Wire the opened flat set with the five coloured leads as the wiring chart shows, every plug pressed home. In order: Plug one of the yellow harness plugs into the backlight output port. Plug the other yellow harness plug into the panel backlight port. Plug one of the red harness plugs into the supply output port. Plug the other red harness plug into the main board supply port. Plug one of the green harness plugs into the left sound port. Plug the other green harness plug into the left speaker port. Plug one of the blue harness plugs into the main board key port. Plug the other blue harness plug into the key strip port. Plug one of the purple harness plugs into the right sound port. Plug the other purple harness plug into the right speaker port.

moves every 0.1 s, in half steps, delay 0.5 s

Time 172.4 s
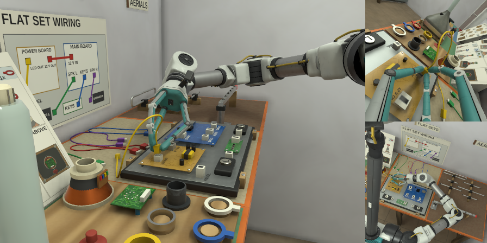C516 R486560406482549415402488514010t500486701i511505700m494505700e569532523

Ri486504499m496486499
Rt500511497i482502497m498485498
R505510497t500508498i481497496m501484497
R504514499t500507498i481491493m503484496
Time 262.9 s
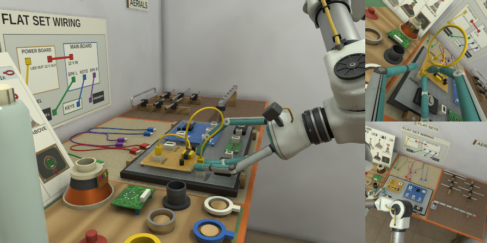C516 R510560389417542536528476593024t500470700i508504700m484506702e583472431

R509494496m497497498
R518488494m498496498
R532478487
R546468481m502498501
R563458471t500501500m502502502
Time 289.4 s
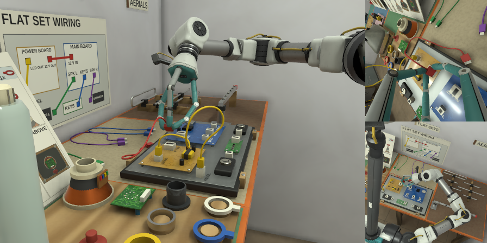C516 R493554426480570432523571566012t500494700i521510701m492503700e575514529

R502502492493500504500
hold
hold
hold
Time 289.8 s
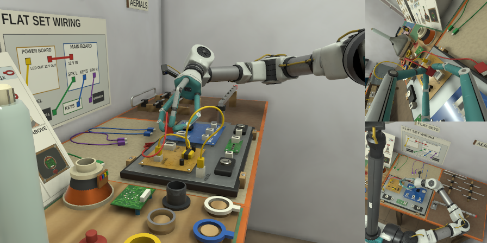C516 R494554422473545415506589545012t500494700i521510701m492503700e587532532

hold
hold
hold
hold
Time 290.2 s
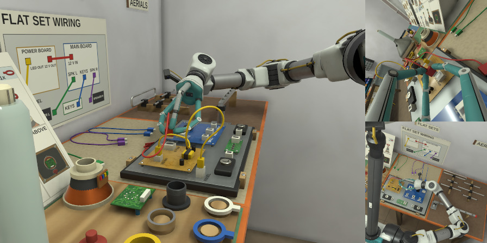C516 R494555421472540413504591541012t500494700i521510701m492503700e589536531

hold
hold
hold
hold
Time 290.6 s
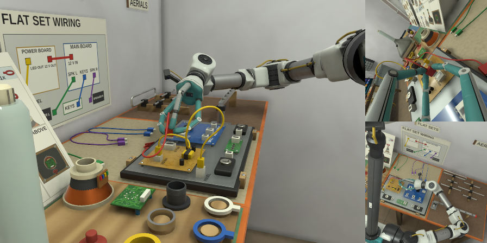C516 R494555421472540413504591540012t500494700i521510701m492503700e589537531

hold
hold
hold
hold
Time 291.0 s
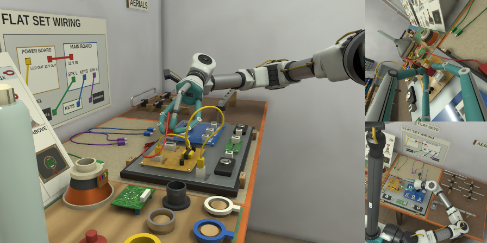C516 R494555421472540413504591540012t500494700i521510701m492503700e589537531

hold
hold
R500504502500500498500
R499510504501502496500
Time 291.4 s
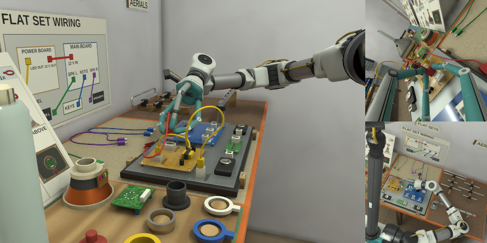C516 R494555421472540413504591540012t500494700i521510701m492503700e589537531

R499512504
R500510498501502496500
R501508494
hold
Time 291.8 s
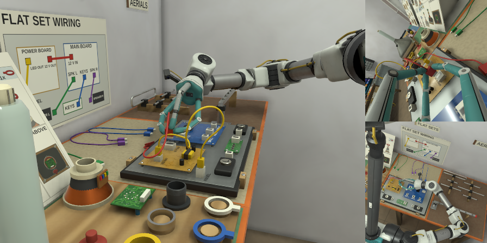C516 R494555421472540413504591540012t500494700i521510701m492503700e589537531

R502504492
R501502494
R501504494
R501504496
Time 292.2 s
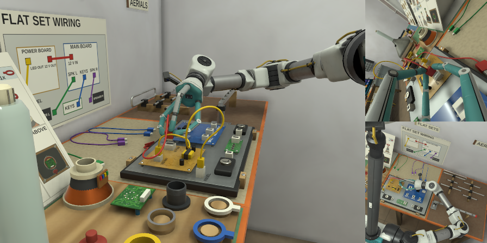C516 R494557422472541413506591541012t500494700i521510701m492503700e590537531

hold
R500502498
hold
hold
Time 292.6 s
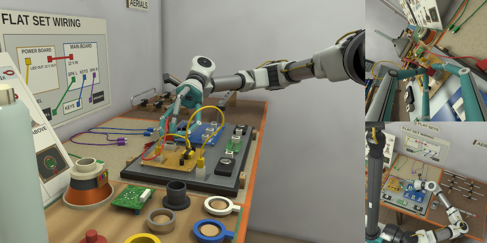C516 R494558421472541413507591541012t500494700i521510701m492503700e589537531

hold
hold
R502500500
R502502500
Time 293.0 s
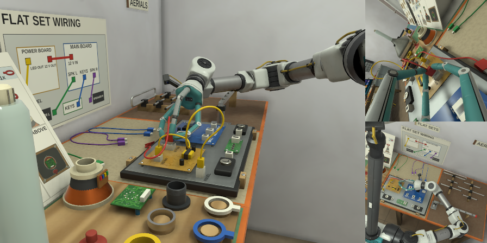C516 R494558421472541413506591541012t500493700i520509701m492503700e589538531

R501504502
R501506502
hold
hold
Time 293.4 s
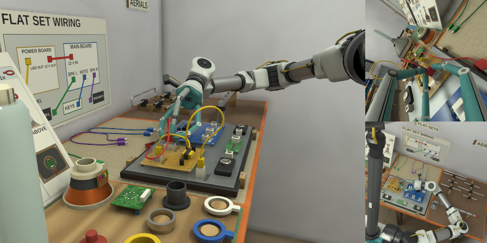C516 R494559421472541413506591541012t500493700i520509701m492503700e589538531

Rt500503499i494504498m505502499
R502502500t500504499i492507497m507503499
Rt500506498i489509496m510505499
Rt500508498i486507496m513505498
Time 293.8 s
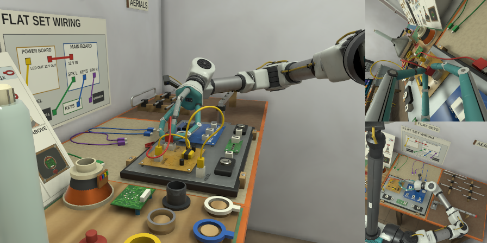C516 R494559422472541413506591541013t500492700i520508701m492502700e590538531

Rt500508497i483504495m515506496
Ri481501496m517505494
hold
hold
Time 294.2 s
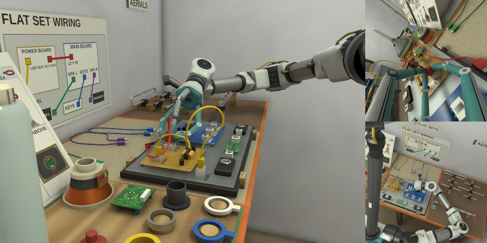C516 R494559422472540413506591540014t500492700i521511700m491502700e590538531

R502508500
R502512500
R502514500
R501516502t500499501i496495500m503498499
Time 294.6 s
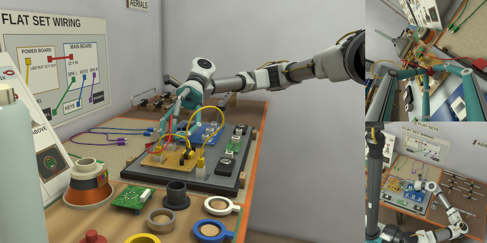C516 R494559422472540413506591540013t500495699i520514699m492504700e590538531

Ri494492500m505498499
Ri491491499m508499498
Rt500507498i487496498m511501497
Rt500513496i484501496m514504496
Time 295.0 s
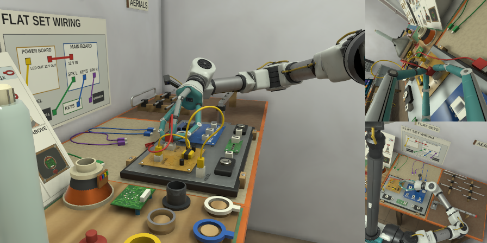C516 R494559422472540413506591540013t500494699i520514699m492504700e590538531

Rt500519494i481505495m517507496
hold
hold
Rt500503499i495500498m505498498
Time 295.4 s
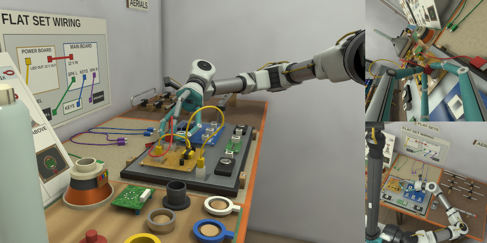C516 R494560422472540413506591540016t500488701i521505701m491500700e591539531

Rt500503498i492499496m507496496
R500510500t500505497i490499496m509496495
R500510500t500509495i487501495m512498494
R500512500t500513495i484502496m515499495
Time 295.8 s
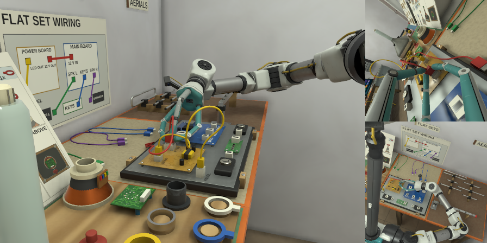C516 R494560422472540413506591540013t500493700i520511701m492505701e591539531

Rt500517495i481503496m518501495
hold
hold
R500514500t500504500i497500500m504501500
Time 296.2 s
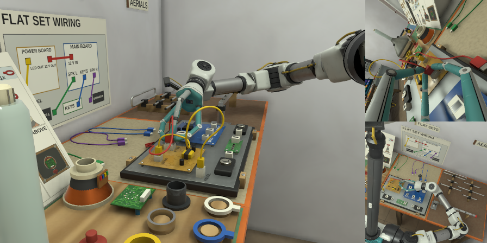C516 R494560422472540413506591540015t500490700i520509699m491502699e591539531

Rt500504500i495497500m506500499
Rt500506500i492496500m509499499
Rt500509498i488497499m513499497
R500506500t500512497i486497498m516500496
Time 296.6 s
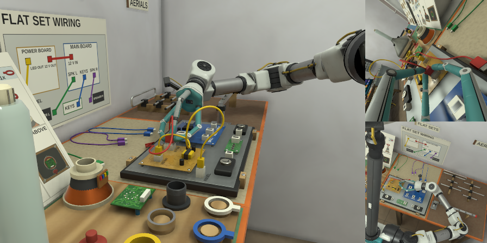C516 R494560422472540413506591540014t500491700i520510699m492503699e591539531

R500502498t500514495i484498496m519500494
R500496498
R499492496
R501490496
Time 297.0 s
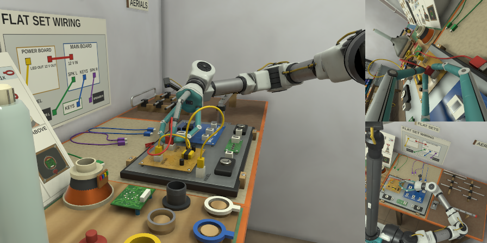C516 R494561422472540413506591540015t500491701i520509701m491503701e591539531

R501490496
hold
hold
Rt500496499i495494496m504493496
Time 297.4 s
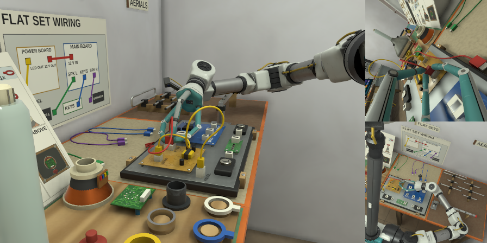C516 R494561422472540413506591540013t500492701i520511701m492504701e591539531

Rt500493500i495491496m505490495
Rt500492500i493489495m506488494
Rt500493501i507503499m507493495
Rt500498501i512512501m508498497
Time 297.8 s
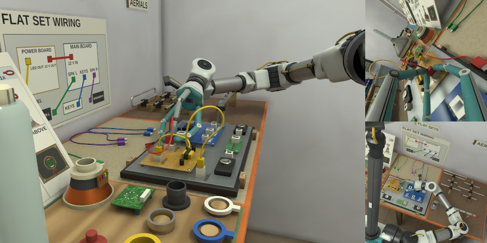C516 R494560422472541413507591541013t500496700i520514702m492507701e590538531

Rt500501501i514517502m505506500
Rt500502500i507507501m500507502
Rt500502500i499498500m497511504
Ri496495500m495516505
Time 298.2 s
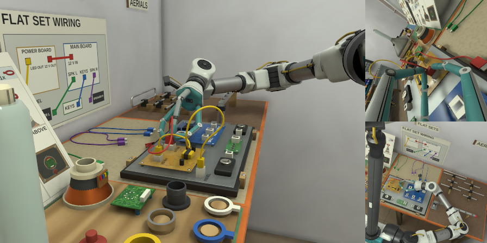C516 R494560422472541413507591541015t500490699i521508699m492498698e590538531

Rm495520505
Rm493522505
Rm491523505
Rm490525505
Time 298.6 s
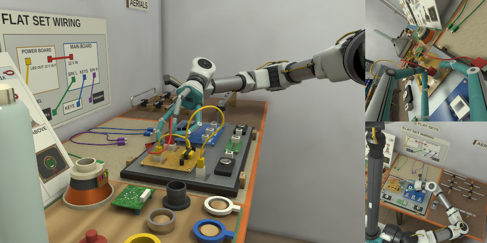C516 R494559422472541413506591541025t500490700i534522700m495499697e590538531

Rm488525505
Rm488525505
Rm493516503
Rm505487498
Ri500500499m508481496
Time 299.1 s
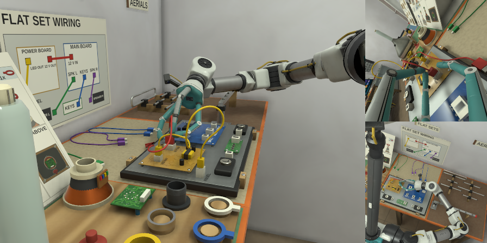C516 R494558422472540413506591540020t500491700i530518700m494501698e590538531

Rm507485496
R501496502m504493498
R504488516i501500500m503496499e511490507
R499480529505500495500m505494499
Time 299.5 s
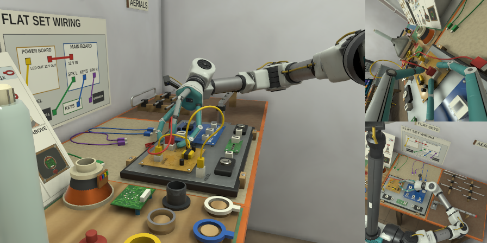C516 R494559422472541413507591541038t500490700i530518700m483525704e590538531

R488472540517498484500m507494499
R475472541528496472500m508496499
R463476532539494460500m501501500
R457482524547496454500m498503500
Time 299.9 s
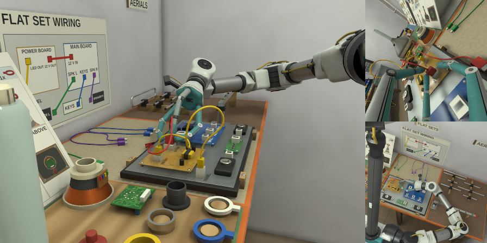C516 R494559422472541413507591541025t500490700i530518700m490506700e590538531

R452486517553498452500m497503500
R451490513557500453500t500501500
R452492509559500455500e370398420
R451494506559502455500e375402407
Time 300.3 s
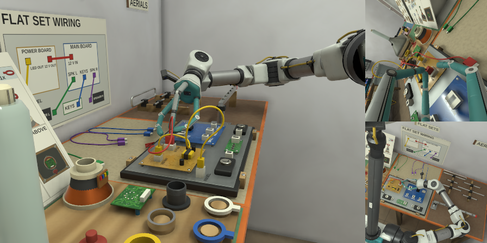C516 R493557428476548416512588546020t500491700i531518700m496501699e588532532

R451498506560502457500e377408391
R449502506562504460500e381418375
R445508505563504462500
R451508504555506469500
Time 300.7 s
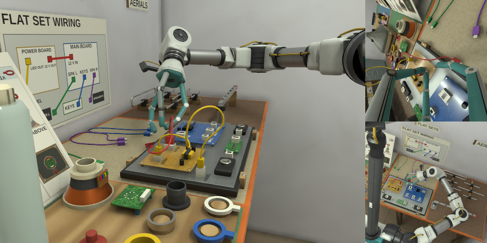C516 R487556432493571430530568567022t500491700i531518700m493504699e569518526

R468504502538504481500
R485502500
hold
hold
